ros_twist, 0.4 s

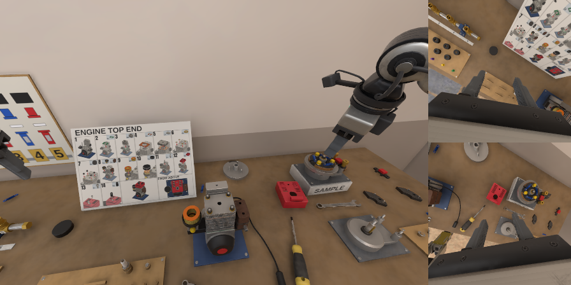R 408 -363 317, 28 -11 -95, 54 -81 25, 53. L 411 360 313, 28 11 -95, 32 -95 -2, 62. Base. Camera 128 -14 542, 82 -13 -55, -16 -99 0

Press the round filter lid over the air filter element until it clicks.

right_twist: {linear: {x: 0.003, y: 0.003, z: 0.000}, angular: {x: 0.00, y: 0.00, z: 0.00}}
right_gripper: {position: 0.053}
left_twist: {linear: {x: -0.002, y: 0.002, z: 0.000}, angular: {x: 0.00, y: 0.00, z: 0.00}}
left_gripper: {position: 0.062}
cmd_vel: {linear: {x: 0.010, y: -0.001}, angular: {z: -0.118}}
